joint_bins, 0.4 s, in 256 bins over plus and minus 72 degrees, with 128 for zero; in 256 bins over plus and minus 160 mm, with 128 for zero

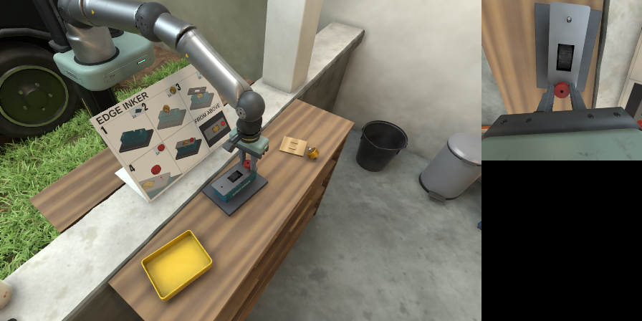R joints -5 78 -14 38 15 65 83, 760 3 78, 0 0 -100, -100 -5 0, 28. Torso joints 565. Base. Camera 1079 -460 732, -40 53 -75, 80 60 0

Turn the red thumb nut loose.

132 127 141 129 114 127 48 0 128 128 128 128
